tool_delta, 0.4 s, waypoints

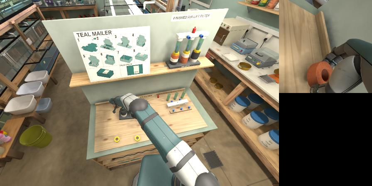R -224 874 594, 15 97 21, -81 0 59, 47, tips 16 16 125, 21 78 125, 4 78 125. Base. Head 14 49. Camera 1808, 0 76 65, 100 0 0

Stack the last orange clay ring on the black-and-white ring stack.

R440410403503501510485t503535490i499476495m501486497 B500500500
